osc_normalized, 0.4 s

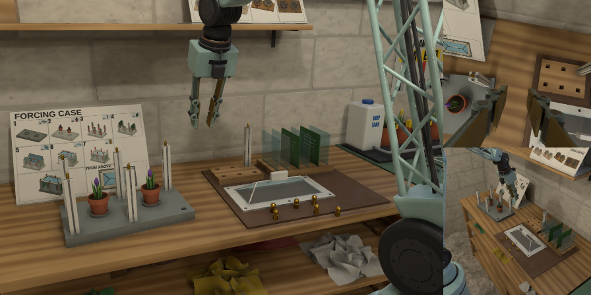R 682 -298 262, 28 -19 -94, -61 -80 -2, 38. Camera 74 658 550, 47 -83 -32, -87 -49 1

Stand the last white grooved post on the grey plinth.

[-0.155, -0.578, 0.008, -0.002, 0.012, -0.027, 0.57]
